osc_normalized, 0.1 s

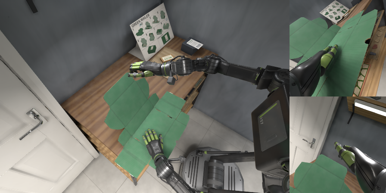R 662 -67 1189, 50 20 -84, 87 -16 47, 0, tips 65 96 80, 23 80 105, 4 84 111, -13 78 105, -31 69 91. L 516 93 823, 16 -20 -97, -51 82 -26, 30, tips 56 -104 74, 27 -143 97, 4 -154 102, -17 -144 97, -40 -123 85. Base. Camera 487 401 1770, 17 -55 -82, -96 -29 0

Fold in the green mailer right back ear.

[-0.069, -0.078, -0.003, -0.019, 0.020, -0.025, 0.99, 0.000, 0.000, 0.000, 0.000, 0.000, 0.000, 0.000, 0.000, 0.000, 0.000, 0.000, 0.000, 0.000, 0.000, 0.000, 0.000, 0.000, 0.000, 0.000, 0.000, 0.000, 0.70, 0.000, 0.000, 0.000, 0.000, 0.000, 0.000, 0.000, 0.000, 0.000, 0.000, 0.000, 0.000, 0.000, 0.000, 0.000, 0.000, 0.000, 0.000]
